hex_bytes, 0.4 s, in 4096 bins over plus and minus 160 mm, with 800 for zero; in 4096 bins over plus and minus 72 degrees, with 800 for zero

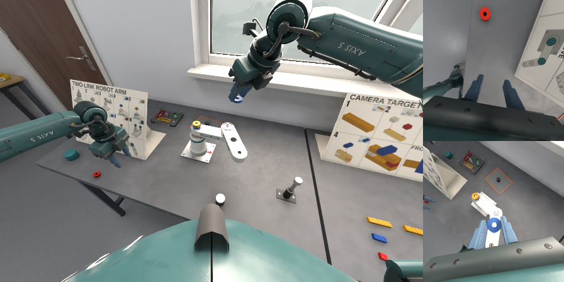R 78 214 407, -25 88 39, 83 -1 55, 31. L -339 450 351, 0 100 1, 30 -1 95, 44. Base. Head 0 45. Camera 552, 0 71 71, 100 0 0

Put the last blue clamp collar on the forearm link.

65D7F0B817FD7FD817D03C3867799080A7F76A39AA800800800800800
